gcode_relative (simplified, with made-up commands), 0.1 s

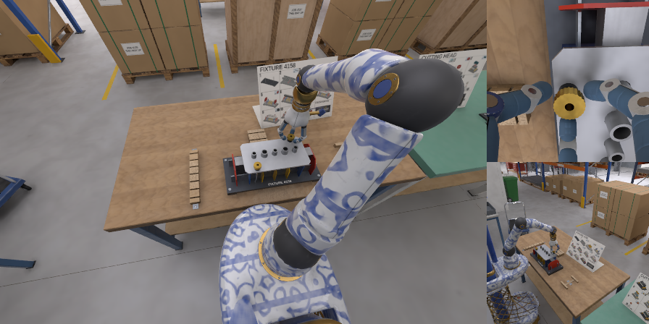R 459 -143 160, -1 0 -100, -85 53 1, 35, tips 0 -25 146, 22 13 147, -22 13 147. Base. Camera 9 138 714, 54 -10 -83, -18 -98 0

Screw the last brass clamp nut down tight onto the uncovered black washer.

G91 G1 X0.0 Y0.0 Z0.0 A0.0 B0.0 C-0.4 S28.2
M100 (thumb) 0.0 3.5 0.0
M100 (index) -5.5 -2.3 0.1
M100 (middle) 4.7 -3.1 0.0
